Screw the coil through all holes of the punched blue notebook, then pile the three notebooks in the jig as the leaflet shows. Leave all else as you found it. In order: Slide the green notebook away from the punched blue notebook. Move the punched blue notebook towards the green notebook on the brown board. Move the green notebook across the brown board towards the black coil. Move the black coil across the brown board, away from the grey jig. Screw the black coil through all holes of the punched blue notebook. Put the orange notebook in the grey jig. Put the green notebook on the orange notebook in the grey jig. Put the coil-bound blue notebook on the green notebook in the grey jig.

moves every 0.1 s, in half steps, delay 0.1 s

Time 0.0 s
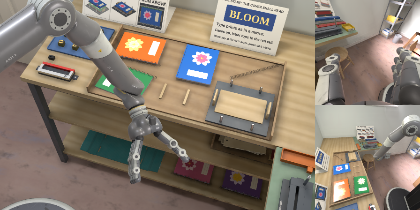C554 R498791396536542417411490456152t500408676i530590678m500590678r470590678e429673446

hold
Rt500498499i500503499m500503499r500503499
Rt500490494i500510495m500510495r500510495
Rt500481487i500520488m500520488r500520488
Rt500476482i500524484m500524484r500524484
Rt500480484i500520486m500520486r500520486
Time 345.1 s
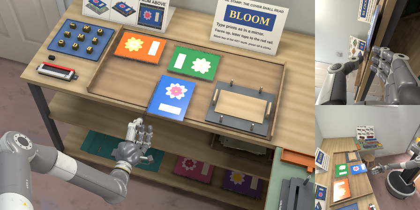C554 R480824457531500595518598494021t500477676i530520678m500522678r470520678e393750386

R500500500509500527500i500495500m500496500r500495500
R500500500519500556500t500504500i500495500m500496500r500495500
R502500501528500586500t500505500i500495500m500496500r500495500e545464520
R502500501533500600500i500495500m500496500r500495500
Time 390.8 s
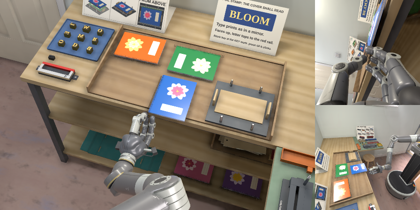C554 R483824464531500595520598494008t500487675i530502676m500518678r470505676e502748351

hold
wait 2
R498500499499500502500
hold
hold
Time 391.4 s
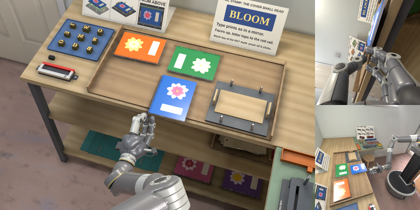C554 R483824464531500595520598493008t500487675i530502676m500518678r470505676e502748351

hold
R500500500501500498500t500503499m500495499
R500500500500500497500t500499500m500499500e503512490
R500500500498500496500t500498500i500502500m500502500r500502500e506512487
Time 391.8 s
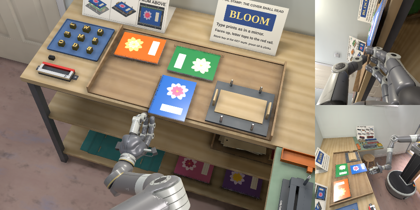C554 R483824464531500595521598493008t500486675i530502676m500518678r470505676e502748351

R501500498498500493500t500497500i500503500m500503500r500503500e503508492
R500500500496498486500t500497499i500505500m500504499r500505500
R500500500491500473500t500492500i500513501m500508500r500512501
R500498500482500442500t500489501i500518502m500508500r500515502
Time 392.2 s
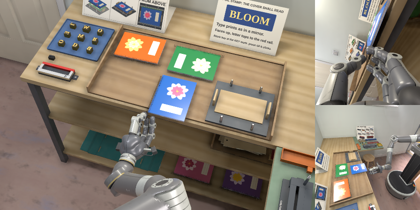C554 R483824464531500595529595490015t500483675i530506676m500521678r470508676e503749349

R500500500472500414500t500491501i500516502m500504500r500514502e473460550
R499500502469500401500i500511501m500499500
R499500502467500400500e457458560
R502500501466502399500r500502500
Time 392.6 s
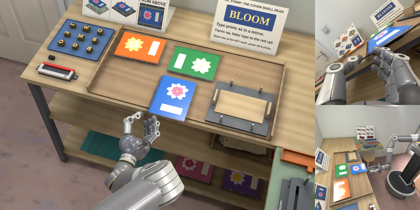C554 R483824464530500595580554475029t500474676i530523678m500526678r470523678e498742358

R502498501466502399500
R500500500467502400500e448468553
R500500500467500400500
R500500500467500400500
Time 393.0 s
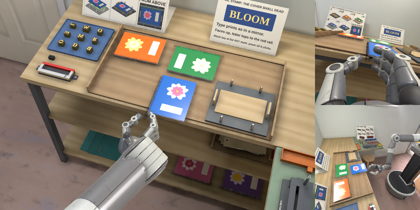C554 R483824464530500595592475471028t500473676i530524678m500525678r470524678e487733370

R502500501468502398500e434476547
R500500500468502398500
R499500502467502400500e426486546
R500500500469502401500
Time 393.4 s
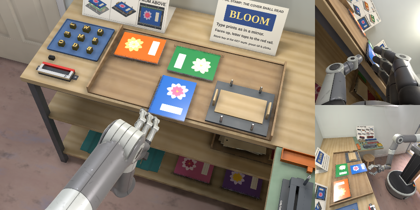C554 R483824464529500596545412486028t500473676i530524678m500525678r470524678e473728380

R500500500469502401500
R501500498467502400500
R500500500468502398500e418502529
R500500500468502398500
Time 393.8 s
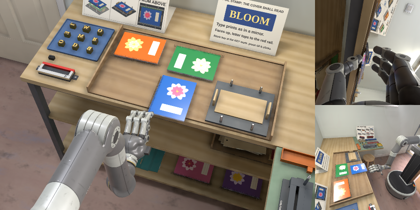C554 R484824464529500596470405509028t500473676i530524678m500525678r470524678e457726388

R500502500467502400500
R501502498469502401500
R500502497470502400500
R500500500468502398500
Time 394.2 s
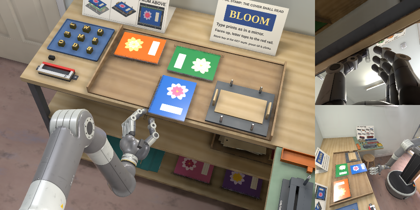C554 R484824464528500596413458526028t500473676i530524678m500525678r470524678e439728393

R500502500468502398500
R500502500470502400500
R500502497470502400500
R500502497470502400500
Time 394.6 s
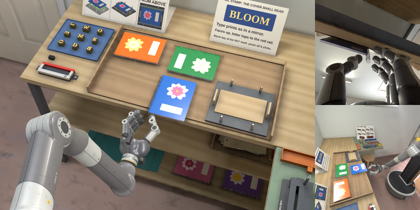C554 R484824464528500596411538526028t500473676i530524678m500525678r470524678e422735394

R501502498468502398500
R501502498470502400500
R501502498470502400500
R501502498470502400500
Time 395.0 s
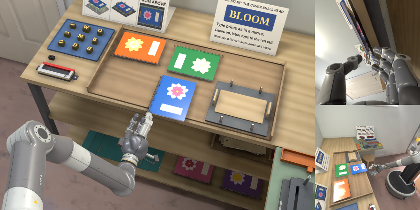C554 R484824464528500596466593510028t500473676i530524678m500525678r470524678e407744391

R498502499471502405500
R498500499482502442500
hold
hold
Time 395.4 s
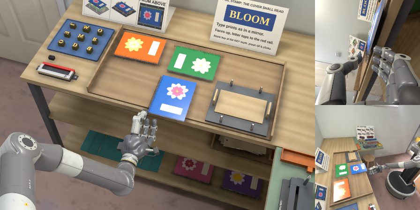C554 R484824464529500596520598494028t500473676i530524678m500525678r470524678e397752387

R501502498
R500502500500500500500
hold
Rt500506500i500495500m500495500r500495500
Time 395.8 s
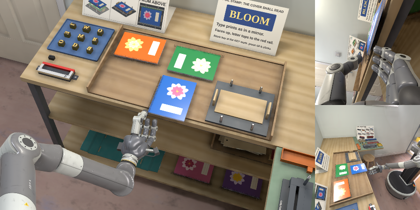C554 R484824464529500596520598494028t500473676i530524678m500525678r470524678e397752387

hold
R500500500500500503500i500495500m500495500
R500500500502500507500t500506500i500495500m500495500r500495500
R501500498504500511500t500506500i500495500m500495500r500495500
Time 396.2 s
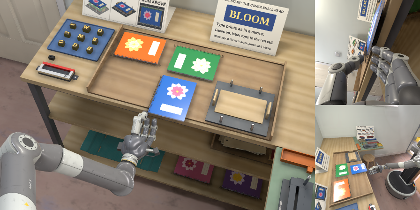C554 R484824464529500596519598494018t500478676i530520678m500520678r470520678e397752387

R500498500506500518500t500506500i500495500m500495500e512486507
R500498500513500541500t500506500i500495500m500494500r500495500
R502500501523500574500t500501500i500495500m500499500r500495500
R502502501529500595500i500495500r500495500
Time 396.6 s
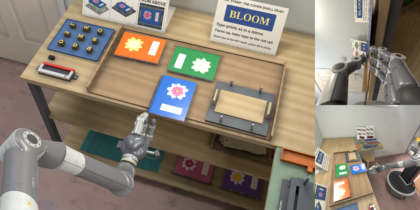C554 R484824464529500596493600503009t500484677i530514678m500516679r470515678e400749388

R500500500530500600500i500495500r500495500e561456520
R500498500532498602500i500495500r500495500
R502498501532498602500t500503499i500499500m500497499r500500499
R502500501532498602500t500507497i500499499m500495498r500499499
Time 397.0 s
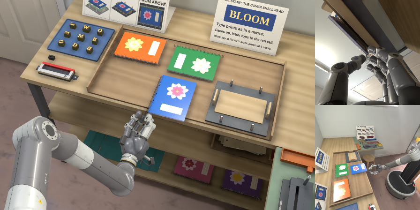C554 R484824464530499596426563523010t500483677i530508678m500517679r470509678e412740392

R500500500532498602500t500510496i500498498m500493498r500499499
R500500500530498600500t500511496i500497498r500497499
R502498501530498600500m500492497
R502498501532498602500
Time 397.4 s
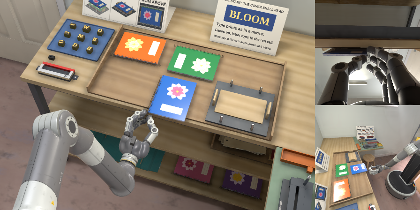C554 R484824464530500595405487529007t500486675i530507676m500517679r470508677e427733394

R500500500532498602500t500508497i500499500m500490497
R500500500530498600500
R500502500532498602500
R502500501532498602500
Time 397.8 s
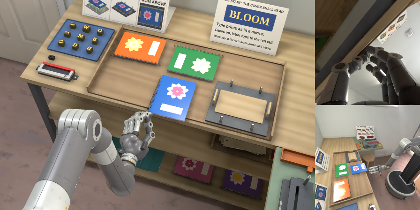C554 R484824465530500595444419517007t500487676i530505676m500517679r470507676e444727392

R503500500532498602500
R501502498530498600500
R500502500530498600500
R500502500532498602500
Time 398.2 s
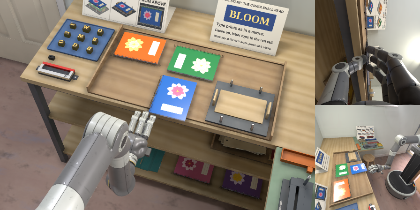C554 R484824465530500595519402494007t500487676i530505676m500517679r470507676e463726386

R500502500532496602500e567516461
R501502498532496602500
R500502500532498602500
R500502500532498602500e560526453
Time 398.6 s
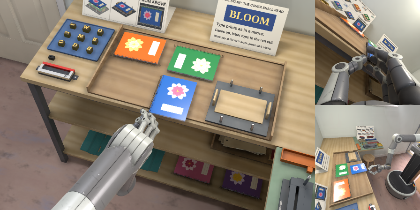C554 R484824465530500595581448474007t500487676i530505676m500517679r470506676e478729377

R498502499530498600500
R498502499530498600500
R498502499533498600500i500499500m500489496r500499500e549534447
R500502500533498600500
